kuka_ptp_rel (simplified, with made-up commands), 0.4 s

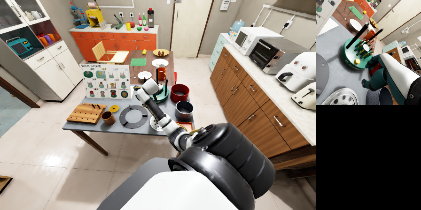R joints 18 17 99 -18 -92 39, 479 -420 164, -5 -15 -99, 67 -74 7, 38, tips 15 20 124, 24 73 125, 6 74 125, -10 40 66, -22 39 60. Torso joints 413. Base. Head -41 49. Camera 54 -56 713, 49 -43 -76, -66 -75 0

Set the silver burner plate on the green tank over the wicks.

PTP_REL {A1 -13.29, A2 -2.57, A3 13.28, A4 -1.70, A5 -3.76, A6 11.25}
GRIP(34.1)
SET_thumb({thumb_x 0.1, thumb_y 2.3, thumb_z 0.1})
SET_index({index_x 0.0, index_y -2.1, index_z 0.0})
SET_middle({middle_x 0.0, middle_y -0.2, middle_z -0.4})
